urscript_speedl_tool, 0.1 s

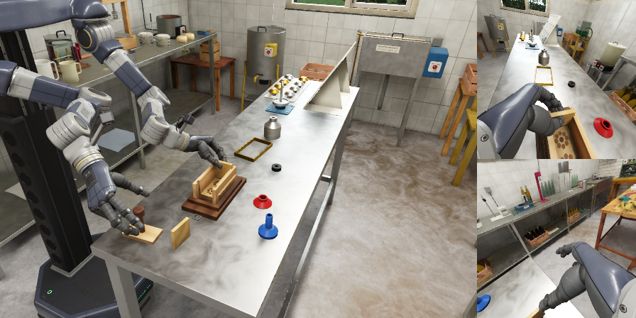R -208 481 564, 70 71 6, 8 0 -100, 96, tips 15 -11 123, 24 105 125, 6 106 125, -10 40 66, -22 39 59. L -49 579 914, 65 71 -27, -39 0 -92, 5, tips 15 -34 124, 24 -54 125, 6 -55 125, -10 -43 55, -22 -42 51. Base. Camera 669, 1 53 85, 100 -1 0

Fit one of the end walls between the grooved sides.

speedl(in_tool([0.000, 0.000, 0.000, 0.00, 0.00, 0.00]), a=5) # right
rq_move(0) # right
set_thumb([0.000, 0.000, 0.000]) # right
set_index([0.000, 0.000, 0.000]) # right
set_middle([0.000, 0.000, 0.000]) # right
set_ring([0.000, 0.000, 0.000]) # right
set_little([0.000, 0.000, 0.000]) # right
speedl(in_tool([-0.029, -0.003, 0.033, 0.00, 0.00, 0.00]), a=5) # left
rq_move(255) # left
set_thumb([0.000, 0.000, 0.000]) # left
set_index([0.000, 0.000, 0.000]) # left
set_middle([0.000, 0.000, 0.000]) # left
set_ring([0.000, 0.000, 0.000]) # left
set_little([0.000, 0.000, 0.000]) # left
set_base([0.000, 0.000, 0.00])
